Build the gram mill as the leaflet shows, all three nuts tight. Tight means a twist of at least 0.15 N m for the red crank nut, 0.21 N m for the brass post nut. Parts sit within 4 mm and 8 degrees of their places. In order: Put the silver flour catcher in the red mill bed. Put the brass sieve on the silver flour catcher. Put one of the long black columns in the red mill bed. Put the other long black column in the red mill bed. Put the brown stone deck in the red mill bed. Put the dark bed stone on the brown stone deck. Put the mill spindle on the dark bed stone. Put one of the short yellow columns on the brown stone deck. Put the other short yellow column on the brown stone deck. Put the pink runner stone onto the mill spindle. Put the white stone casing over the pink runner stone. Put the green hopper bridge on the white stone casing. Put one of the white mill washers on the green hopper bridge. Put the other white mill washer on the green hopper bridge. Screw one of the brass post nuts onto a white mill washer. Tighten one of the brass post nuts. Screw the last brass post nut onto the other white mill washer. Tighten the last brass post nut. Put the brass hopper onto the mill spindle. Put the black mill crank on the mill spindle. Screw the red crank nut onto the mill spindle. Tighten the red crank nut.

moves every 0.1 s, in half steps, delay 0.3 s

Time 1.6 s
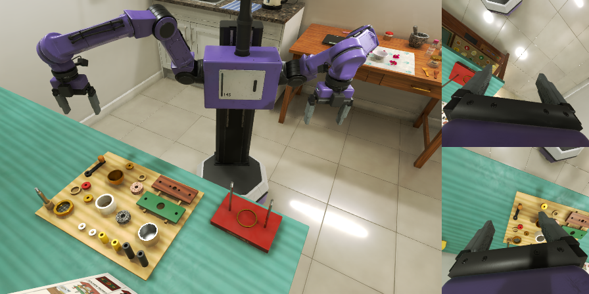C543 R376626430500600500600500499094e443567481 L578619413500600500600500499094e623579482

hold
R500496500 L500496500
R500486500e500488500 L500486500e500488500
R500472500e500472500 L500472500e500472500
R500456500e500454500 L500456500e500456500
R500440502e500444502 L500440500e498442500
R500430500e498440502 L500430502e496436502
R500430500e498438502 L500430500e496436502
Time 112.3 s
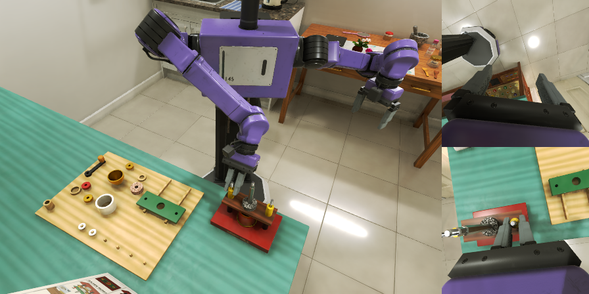C543 R504650365475586456412500548026e455553415 L621623423500600500550500413094e650606492

hold
R504486510
R510474522
R521454540
R523442555500504500500
R502438568500522500500
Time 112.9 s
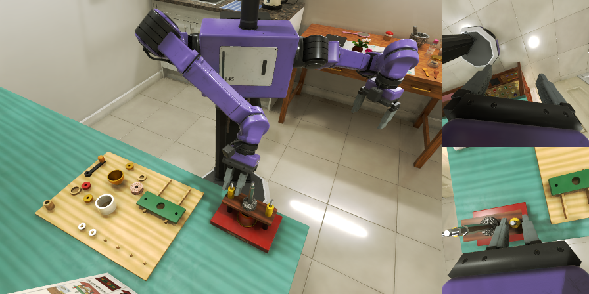C543 R504649366476586456412500548030e455553415 L621623423500600500550500413094e650606492

R466448575500544500500e501444542
R427472566500564500500e493454538
R399496550500576500536
R387516535502578500500
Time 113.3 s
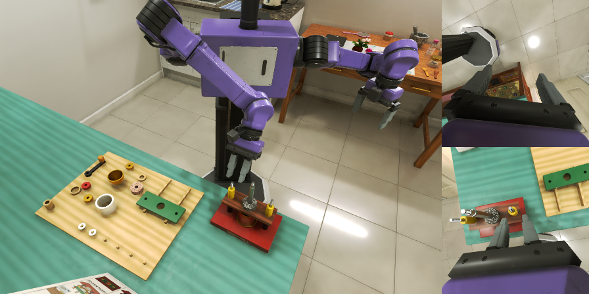C543 R507641373474586457415500552030e456546419 L621623423500600500550500413094e650606492

R385528525502578500500
R388532518502574500500e480498502
R394534516500570500500e478504496
R398536514500566502500e476508493
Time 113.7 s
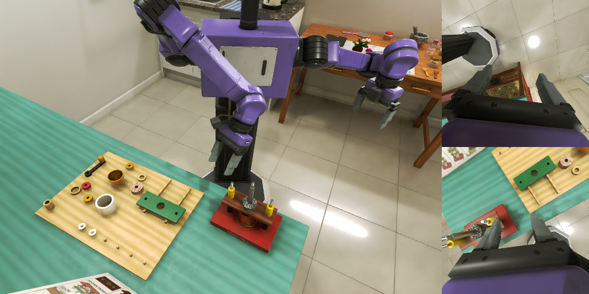C543 R491641381460587471442501581066e454540425 L621622423500600500550500413094e650606492

R402536512500564502500
R404536510500562502500
R406534510500562500500
R408534510500560500500
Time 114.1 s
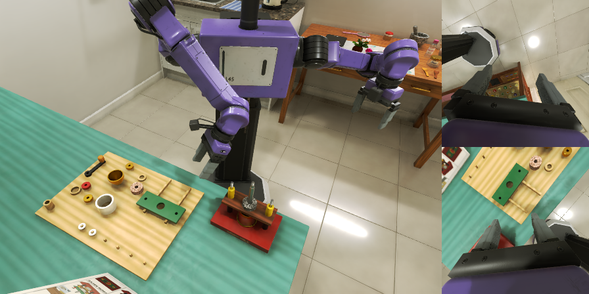C543 R476646384452587486474500596066e451541424 L621623423500600500550500413094e650606492

R408534510500560500500e464520491
R408536510500560500500
R410536510500560500500
R410536510500560500500
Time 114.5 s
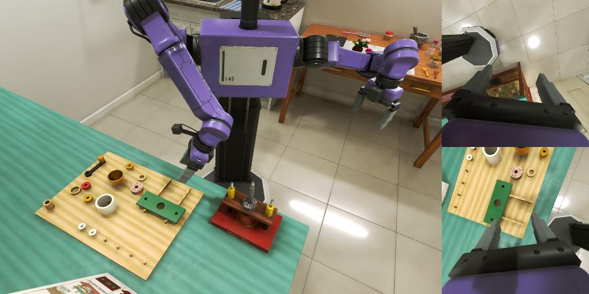C543 R464650385450587500501500600066e448542424 L621623423500600500550500413094e650606492

R412534510500560500500
R412534510500560500500
R412534510500560500500e454530495
R412534510500560500500e452534495
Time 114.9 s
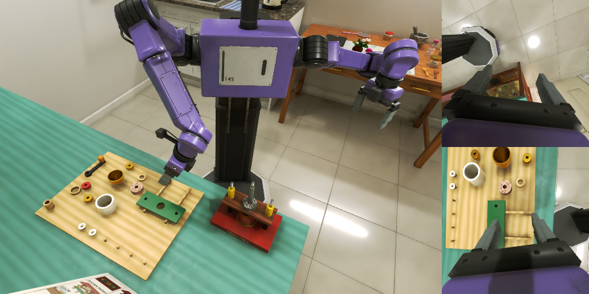C543 R449656386453587517535500594066e441546422 L621623423500600500550500413094e650606492

R412536508500560500500e450536495
R412534508500560500500e452536497
R416534508500560500500e454538497
R424530508500554500500e458536499
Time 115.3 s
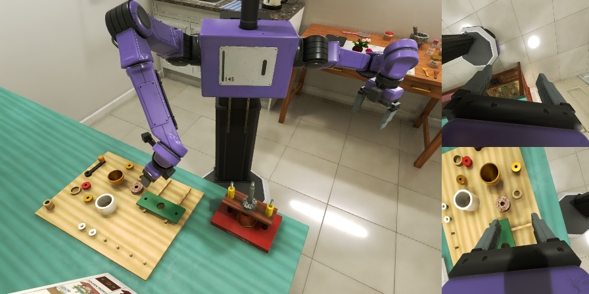C543 R436661388461587531562500578066e434551421 L621623423500600500550500413094e650606492

R436526505500544500500e464532499
R456518503500530500500
hold
hold
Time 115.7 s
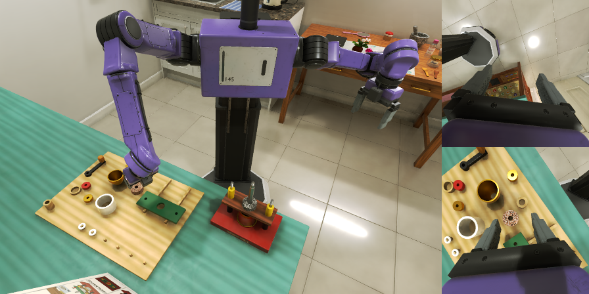C543 R424666389472587541582500558066e428556421 L621622423500600500550500413094e650606492

hold
hold
hold
R500516502
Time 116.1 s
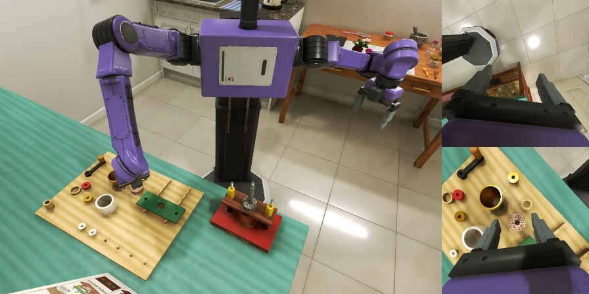C543 R421668389475587543586500551066e426558421 L621623423500600500550500413094e650606492

R500530502
R500544502
R500546502
R500544500
R500538502
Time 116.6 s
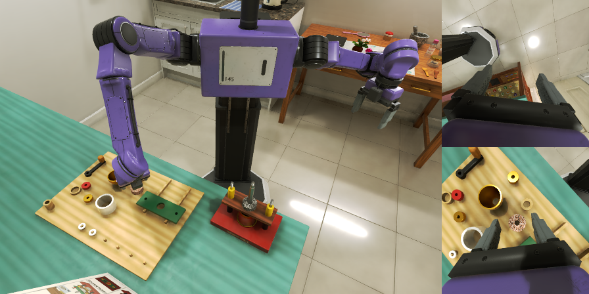C543 R421670389475587543586500551066e426560420 L621622423500600500550500413094e650606492

hold
R500514500
hold
hold
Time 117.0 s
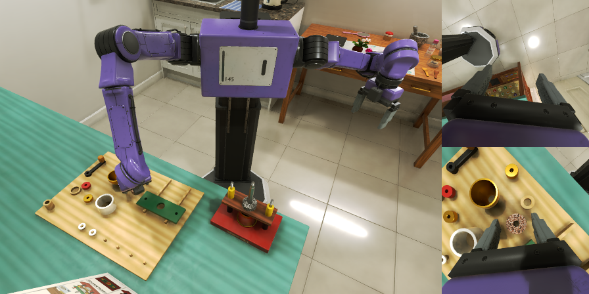C543 R421676389475587543586500551066e427564417 L621623423500600500550500413094e650606492

hold
R500500500500500500460
R500500500500500500460
R500500500500500500460
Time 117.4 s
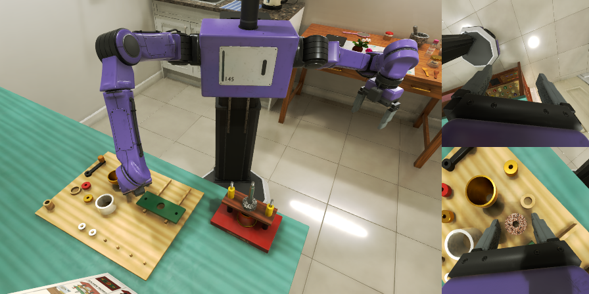C543 R421678389475587543586500552066e427564417 L621623423500600500550500413094e650606492

R500500500500500500460
R500500500500500500490
R500500500500500500490
R500500500500500500490
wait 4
R506478498500496500500
R516454496500488500500
R538424487500472502500e516446518
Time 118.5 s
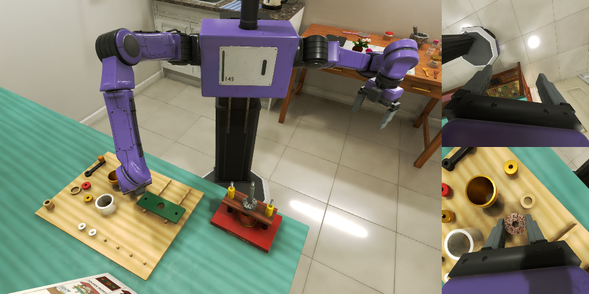C543 R421678389475587543586500552042e427564417 L621623423500600500550500413094e650606492

R558404481500456502500
R577392472500440502500
R589390468500430500500
R597390466502424500500
